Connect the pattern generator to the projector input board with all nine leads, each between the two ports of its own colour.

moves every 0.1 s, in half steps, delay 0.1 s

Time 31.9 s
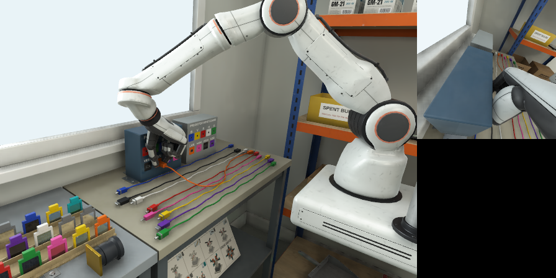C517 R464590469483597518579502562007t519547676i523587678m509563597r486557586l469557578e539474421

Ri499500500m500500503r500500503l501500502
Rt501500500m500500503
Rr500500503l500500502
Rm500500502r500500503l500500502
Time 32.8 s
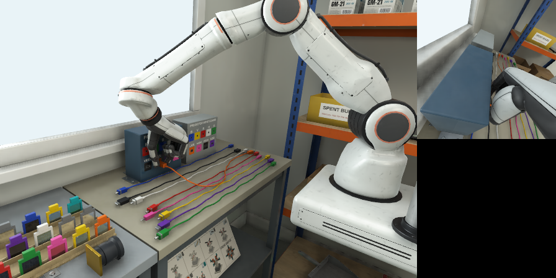C517 R466590467487598513575501566007t522547676i523587678m509562604r486557593l470556584e541472421

R517506486495492494500r500500501
R513508491497496497500
hold
hold
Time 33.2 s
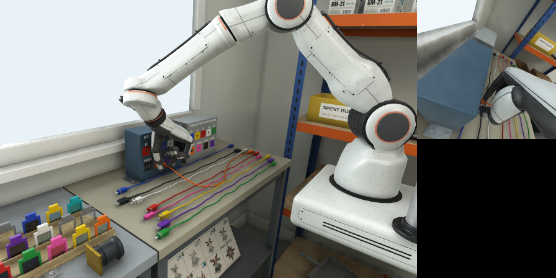C517 R470592464490599509571501570007t522547676i523587678m509562605r486557594l470555585e542471420

Ri500499500
Rt500504500i500494500
hold
Rt499504500i500494500
Rt500504500i501494500
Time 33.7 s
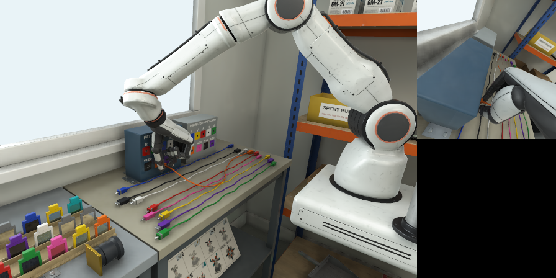C517 R470592464490599509571501570001t522550676i523582679m509562605r486557594l470555585e542471420

Rt500504500i501494500
Rt500504500i500498499
Rt500501500i500496499
Rt501510497i502486496m500500498r500500498l500501498
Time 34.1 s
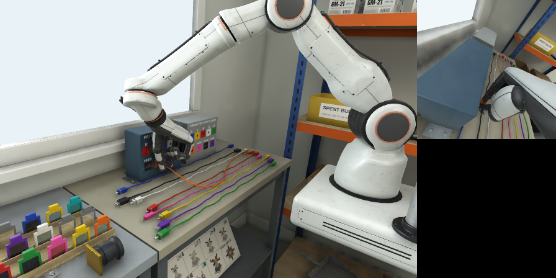C517 R470592464490599509572501570000t521553677i523579679m509562605r486557594l470555585e542471420

Rt502519493i504477492m500499495r500500496l501500496
Rt503525491i505472489r500500496l501500496
Rm500500495r500500496l501501496
Rt503524491m500500495r500500496l501501496
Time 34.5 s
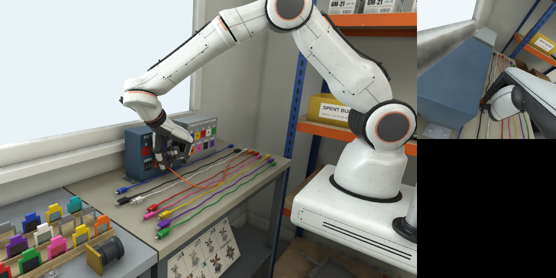C517 R470592464490599509572501570000t521554676i523576679m509561601r486557590l470555581e542471420

Ri504473489r500501496
Rt502525491m500500496r500501496l500501497
Rm500500496r500501496l500501497
R500496503500502500500
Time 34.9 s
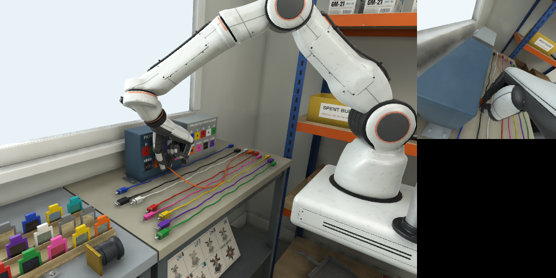C517 R470592464491599509572501570000t522555676i525576679m509561596r486557586l470557577e542471420

R497496506500504500500i503472488m500501496r499501496l500501497
R494496505501504501500
R493494507501506501500
R491494508501506501500m500502498r500502499l500501499
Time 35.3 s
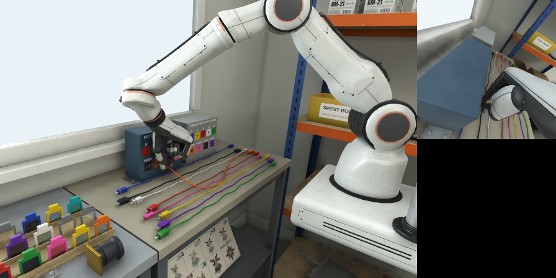C517 R470592464491599509574500567000t521555676i525576679m509562591r486558581l469558573e540473421

R488496511500504503500
R488496511500504503500
R487494512501504501500t504524491r499502499
R485494514501504501500
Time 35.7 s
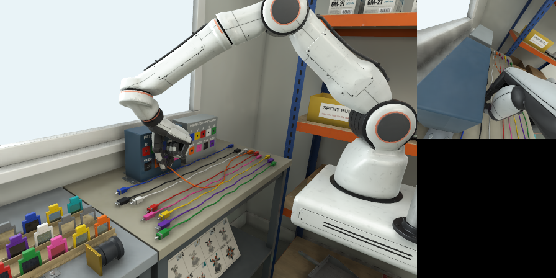C517 R469592465492599509577500564000t520556676i525577679m509564589r486560580l469559573e540474421

R484494515501504501500
R485494514501504504500
hold
R491496508
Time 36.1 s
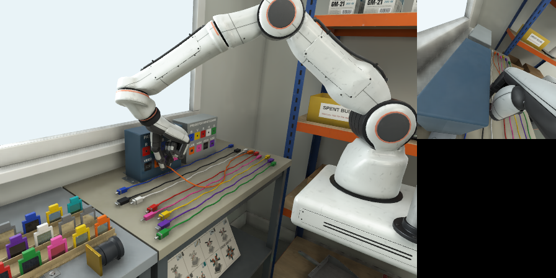C517 R468592466493599510580500560000t518557676i525577680m509564589r485561580l469559572e538476422

hold
hold
R494496508t505519493i502474490m500499502r500500501l501499501
R498496504t504506497i500489495m500499507r500499502l502497504
R503496500t505494500i500504498m500498509r500497508l501498507
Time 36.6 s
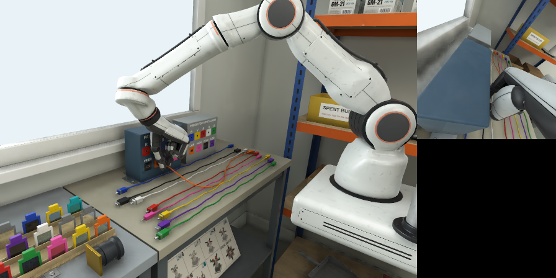C517 R468591466492599510580501560000t517557676i523578679m509564590r485561580l469559573e538475422

Rt504490501i499508499m500499513r500497512l501498510
R504486499t505489502i499509499l500499507
R510474493t504491502i499508500m500499505r500499506l501499505
R527460491500502500500t501497500i500503500m500500502
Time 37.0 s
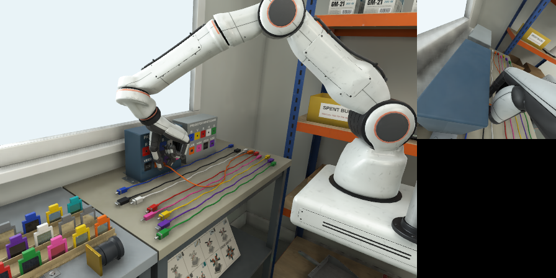C517 R468590466491599510580501560006t522547677i522585678m509562604r486557592l469556583e540473422

R541448494500508500500t499501500i500500501
R555454515500518500500
R566478542499530499500i500499500
R572496559499536499500
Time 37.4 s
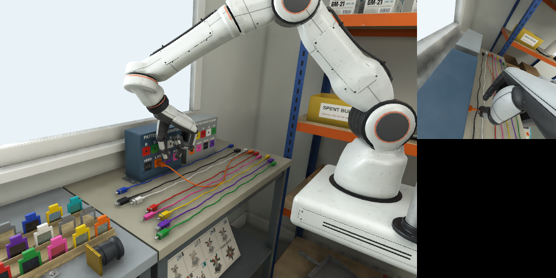C517 R476581466491599511583501555007t521546677i522587679m509562605r486557594l470556584e546467422

R571500565500538497500
R569500562500540497500
R566502562501540499500
R564502560500538500500
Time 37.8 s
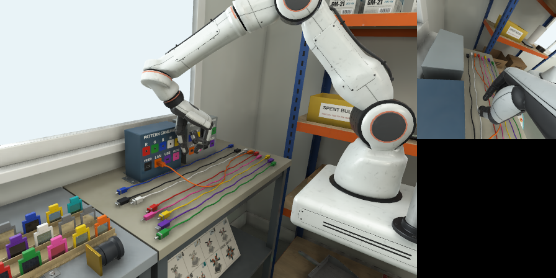C517 R491581479495599512596501529006t521546677i522586678m509562605r486557594l470556584e550466429

R562502560499538499500
R560502562500538497500
R559504560501538499500
R557502559500538500500
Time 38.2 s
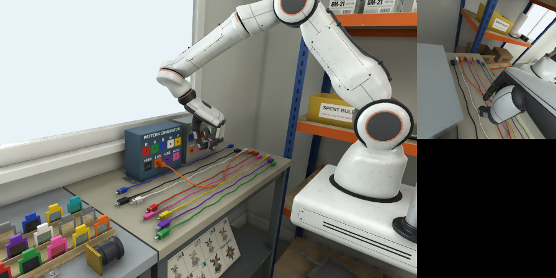C517 R505582492499599513600501500006t521546677i522586678m509562605r486557594l470556584e552467439

R559502560500538500500
R559502560501538499500
R559504560501538499500
R559506563500538500500
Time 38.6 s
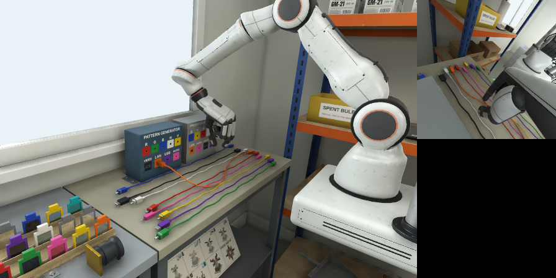C517 R517582506503599513596500471006t521546677i522586678m509562605r486557594l470556584e555469449

R563508564500536500500
R570510569500536500500
R574516573500536500500
R571520570501532499500
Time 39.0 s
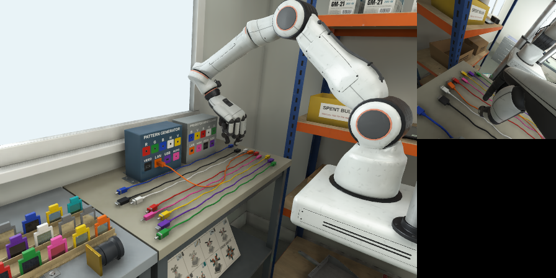C517 R531584520507599511583500445006t521546677i522586678m509562605r486557594l470556584e560474460

R563520562501524499500
R548516546503516500500
R530510529503510500500
R516504515
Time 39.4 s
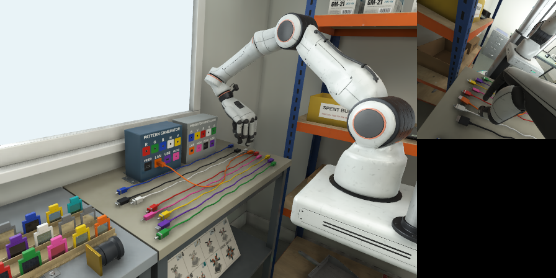C517 R546589534509599509570500429006t521546677i522586678m509562605r486557594l470556584e565481472

hold
R501498499500500500500
R499498499
hold
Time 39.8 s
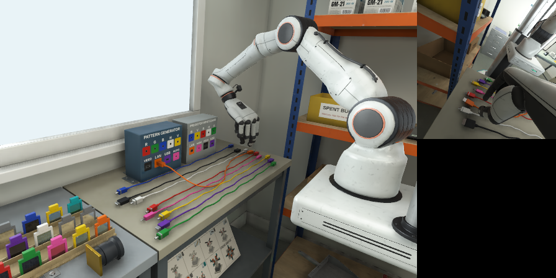C517 R547590536510599509569500428006t521546677i522586678m509562605r486557594l470556584e566481473

hold
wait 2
R500498497
hold
hold
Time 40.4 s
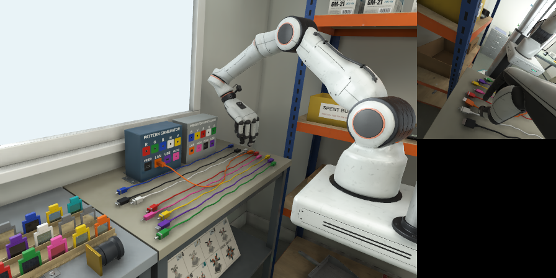C517 R547590536510599509569500428006t521546677i522586678m509562605r486557594l470556584e566481473

R501500499t500501500
R510504505500502500500t500506500i500496500
R518510511500504500500
R526516519501506501500t500506500i500495500
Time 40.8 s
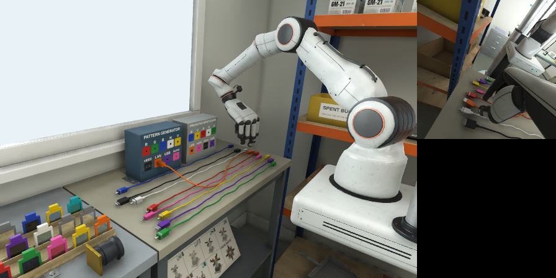C517 R548591536510599509568500427002t521550677i522584678m509562605r486557594l470556584e566482473

R530520524501506501500t500503499
R523520516500504500500t501510497i502490497m500500497r500500498l500500498
R511516506t500502499i500498499m499500500r501500500l501500500
R504508502t500509497i501492497m500500498r500501498l500500498
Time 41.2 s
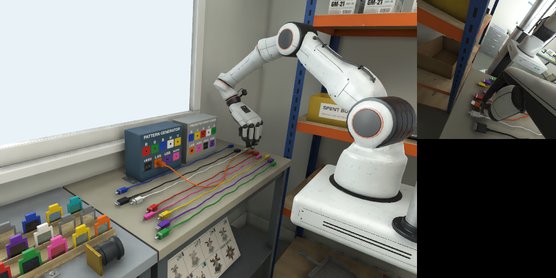C517 R553595540510599509566500425000t522557675i523577677m509562604r486557593l470556584e568485477

Rt500508498i501493498m500500495r500500496l501501496
Rt501515495i502486495m500500495
Rt501508497i501492497m500500495r500500496l501501496
Rt499494502i499504502m500499505r500500503l500500502
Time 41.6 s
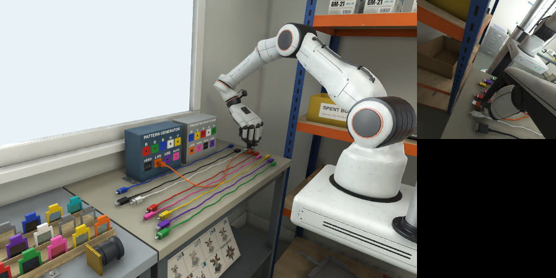C517 R553596541510599509566500425000t522559675i524575677m509562600r486557589l470556580e568485477

Ri499505502r500501505
Rt500494501m500499505
Rm500501502r500500503l500500503
R501500499
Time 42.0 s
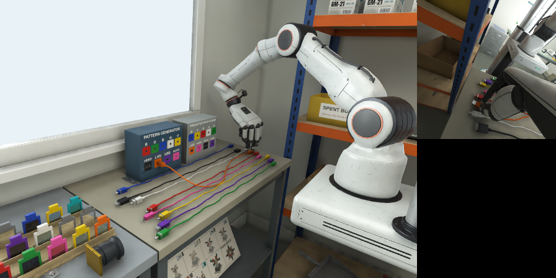C517 R553596541510599509566500425000t521553676i523580679m509561605r486558593l470556583e568485477

R501504499l500499502
R501508499t500501500
R501506499
R501504499
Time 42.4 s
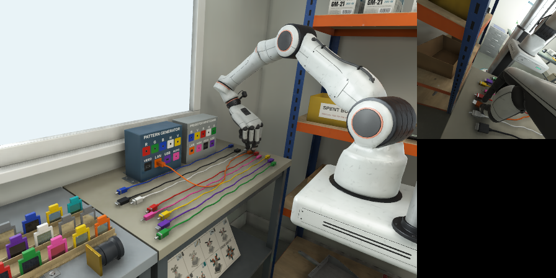C517 R553597541510599509566500425000t521553676i523580679m509562605r486557594l469555585e568486477

R500502497l501500500
R500502497
R501502499
R501502499
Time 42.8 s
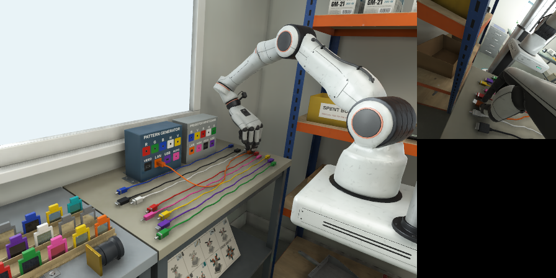C517 R553598541510599509566500425000t521554676i523580679m509562605r486557594l470555585e567486478

R501502499
hold
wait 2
Rt500493501i499506500
Rt500490501i499507500
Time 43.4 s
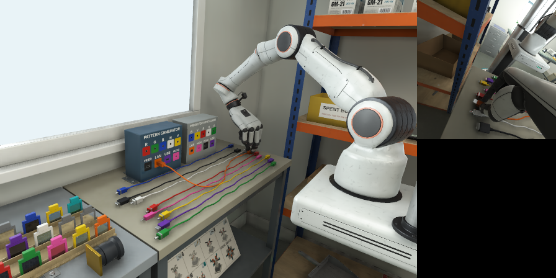C517 R553599541510599509566500425000t521554676i523580679m509562605r486557594l470555585e567487478

Rt500490501
Rt500493500
hold
Rt500500499
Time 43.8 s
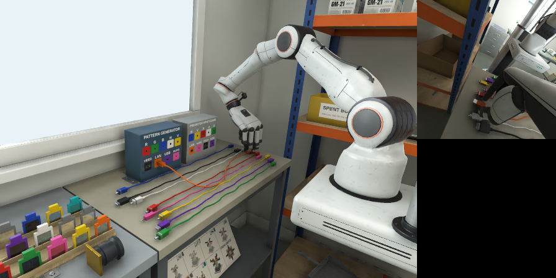C517 R553599541510599509566500425009t521544677i522586678m509562606r486557594l470555585e567487478

R500500500t500503500i500502500
R500504500
R500506500t500503500
R500506500
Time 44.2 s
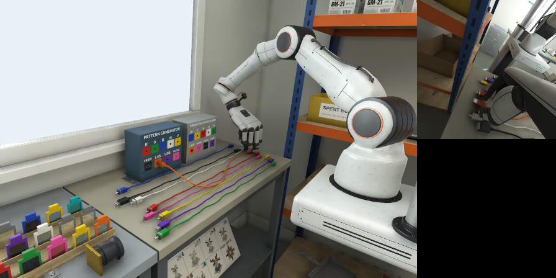C517 R553599541510599509566500425008t521545677i522586678m509562606r486557594l470555585e567487478

R500508500
R500508497
R500504497
hold
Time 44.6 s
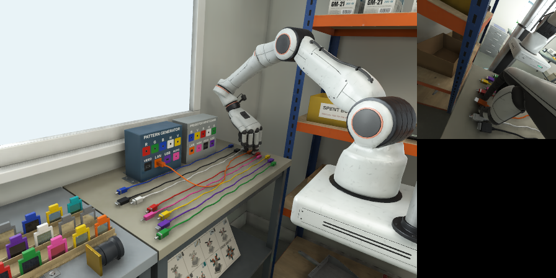C517 R553601541510599509566500425007t522547676i522587678m509562606r486557594l470555585e567488479

hold
hold
R501502499i499500500
hold
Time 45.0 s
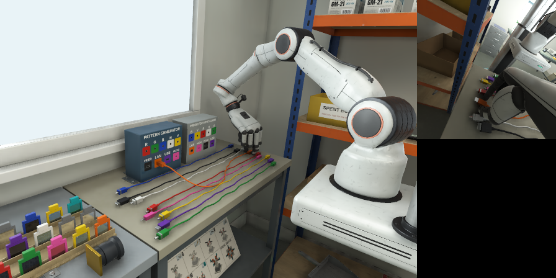C517 R553601541510599509566500425007t522547676i522587678m509562606r486557594l470555585e567488479

hold
Rt500504500i500496500
hold
Rt500505500i501495500
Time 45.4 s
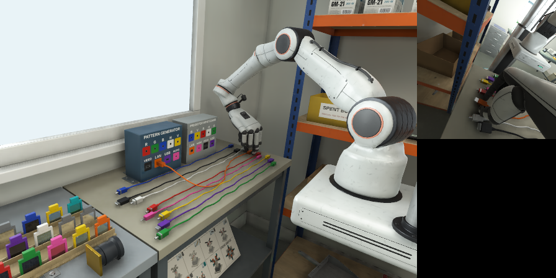C517 R553601541510599509566500425005t521548677i522586678m509562605r486557594l470555585e567488479

Rt500504500i501493500
R500504500t500501500i501497499
Rt501509497i502488496m500500498r500500497l500500498
Rt501518493i503480492m500499495r500500496l500500496
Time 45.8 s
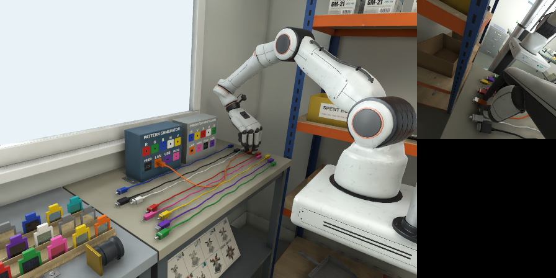C517 R553601541510599509566500425002t521550677i522584679m509562605r486557594l470555585e567488479

Rt502525491i504475490r500500496l501500496
Rt502524491m500500495r500500496l501501496
Rm500500495r500500496l501501496
Rr500500496
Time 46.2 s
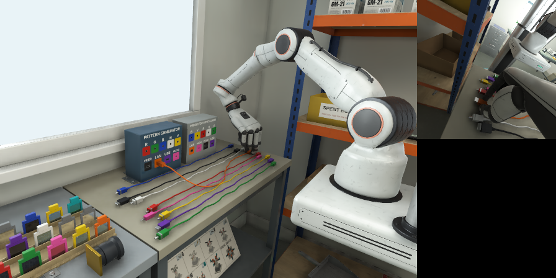C517 R553601541510599509566500425000t521552676i522583678m509562599r486557588l470556579e567489479

Rt503523492m500500496r499501496l500501497
Rm500500496r499501496l500501497
R500494500
R500480500m500500496r500501496l500501497
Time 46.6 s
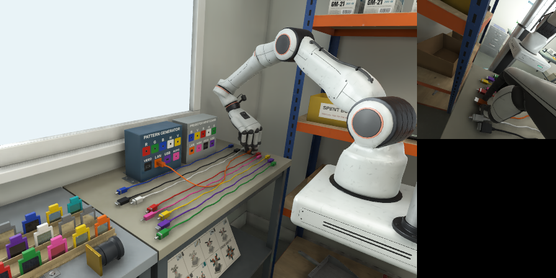C517 R553601541510599509566500425000t521552676i522582678m509562595r486557584l470558575e567489479

R499464496501498501500t503521493i504479492m500500496
R496452490501494501500t502513496i502486496m500501496r500501497l500501498
R491458481500484500500t502510497i502489497m500501497r500502498l500501499
R483472473501476499500t501511497i501488496m500502498
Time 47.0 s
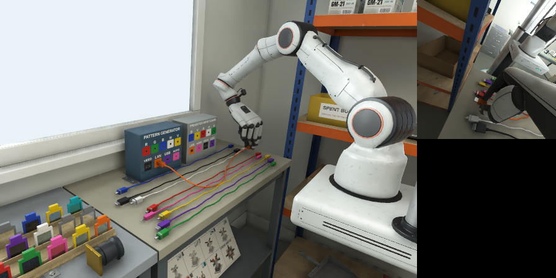C517 R552593540509599510569501427000t522551676i523583678m509563590r486558580l469559573e568484476

R477484467501470499500t502514496i503485495m500501499r499502499
R476486462501466499500t502517495i503482494r499502499
R476486462500464500500t502520493i503481493
R474484461499464499500t503522492i503478491
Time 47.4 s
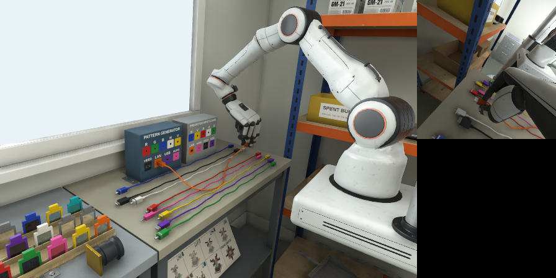C517 R547590533506599513584501446001t522551676i523583678m509564589r486561579l469559572e566476468

R474484461499466499500t503524491i504476490
R473486462500464500500
R474488461501464499500
R474488461501466499500
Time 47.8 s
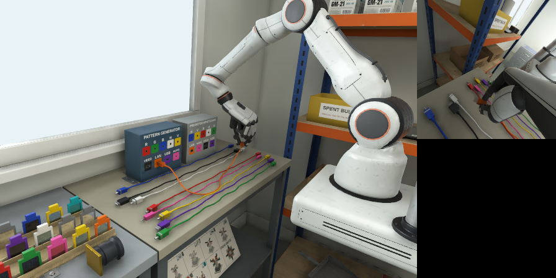C517 R540587525503599514596501472000t522552676i524583678m509564589r485561579l469559572e565468458

R473490459500466500500
R473490459500464500500
R473492459500464500500
R472494461500464500500
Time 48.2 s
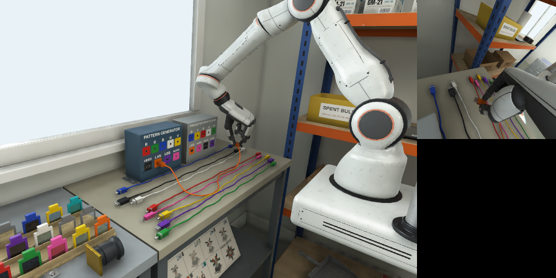C517 R534585516499599515600501499000t522552676i524583678m509564589r485561579l469559572e565462448

R472496461500464500500
R473498459501466501500
R472498458501466501500
R472498458500464500500
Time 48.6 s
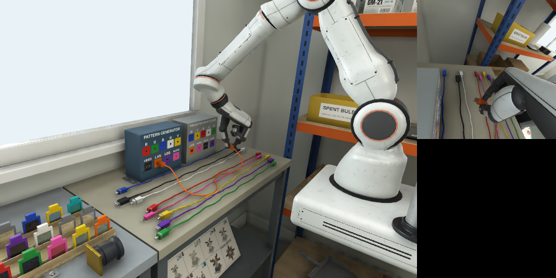C517 R527585507495599515596501526000t522552676i524583678m509564589r485561579l469559572e566457440

R470500457500464500500
R470502457499464501500
R469502458499464501500t504523492
R469502458501466501500
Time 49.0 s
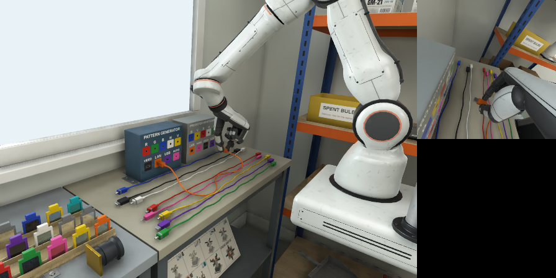C517 R520585498491599513585501552000t522552676i524583678m509564589r485561579l469559572e568454432

R472504461501468501500
R476504465500472500500
R483502473499478501500
R489500483499484501500
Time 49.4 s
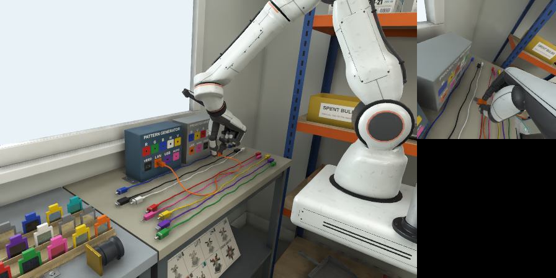C517 R513586489489599511571500571000t522552676i524583678m509564589r485561579l469559572e570452427

R496500490t504521493i502479492
R499500496500498500500t503513496i500486496
R500498500t503510497i500490497
hold
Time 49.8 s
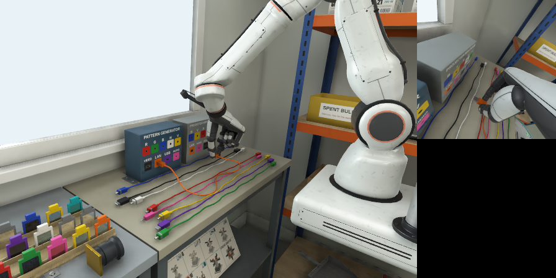C517 R512587487488599510567500574001t523552676i522583678m510564588r485561579l469559572e571452426

Ri502489496
Rt501510497
hold
R504500502
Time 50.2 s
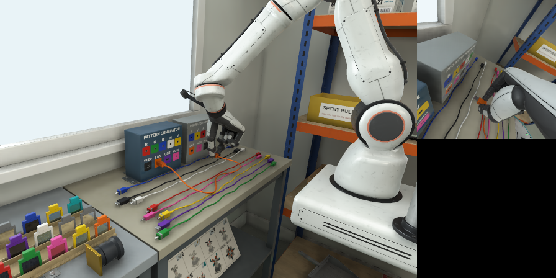C517 R512587488488599510567500574001t524551676i523583678m510564589r485561579l469559572e571452426

hold
R501498501
hold
hold
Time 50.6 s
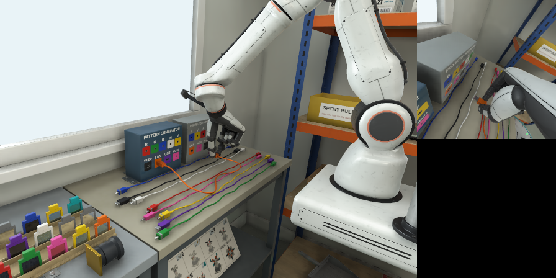C517 R512587488488599510567500574001t524551676i523583678m510564589r485561579l469559572e571452426

R494502505501498501500
R485504514
R474506522499496501500
R465508527
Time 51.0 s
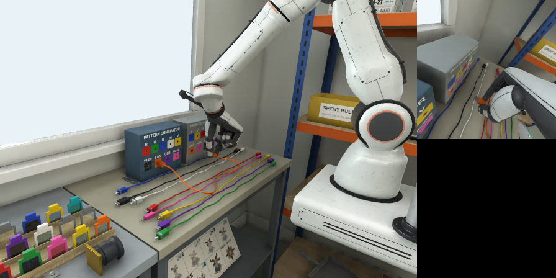C517 R510587490488599510566500575001t524551676i523583678m510564589r485561579l469559572e569452427

R462510530500496500500
R465510530501494501500t500513496i502486496
R475506520501496501500t500515495i502484495
R484502512501498501500t501517494i503481493
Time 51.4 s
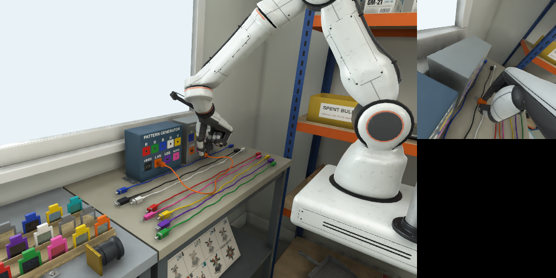C517 R501590496487599509563501578001t523552676i523583678m510564589r485561579l469559572e563456430

R494500505t502516495i503483494
R500498503t501510497i502489496
hold
hold
